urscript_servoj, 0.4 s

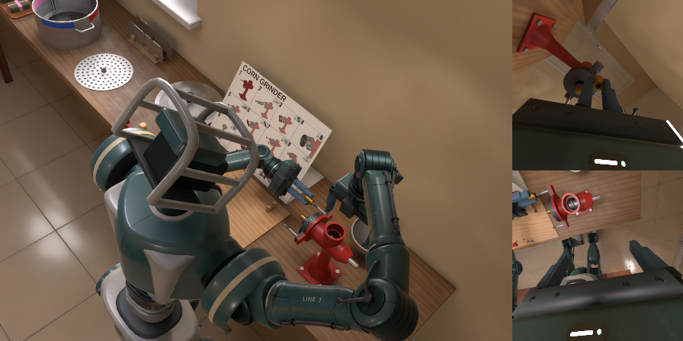R joints -15 133 42 115 136 -89 46, 340 -241 1208, 0 0 -100, 0 -100 0, 110. L joints 29 16 -31 76 115 -64 36, 490 -21 950, 1 -100 0, 51 1 86, 17. Torso joints 424. Base. Camera -320 -521 2154, 48 43 -76, 74 -66 10
servoj([-0.2597, 2.3210, 0.7274, 2.0039, 2.3668, -1.5464, 0.8030]) # right
rq_move(0) # right
servoj([0.5059, 0.2808, -0.5480, 1.3289, 2.0131, -1.1236, 0.6215]) # left
rq_move(216) # left
set_torso([0.424])
set_base([0.000, 0.000, 0.0000])

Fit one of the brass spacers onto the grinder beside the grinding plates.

servoj([0.5088, 0.2634, -0.5578, 1.3269, 2.0008, -1.1084, 0.6255]) # left
rq_move(255) # left
set_base([0.000, 0.000, 0.0001])
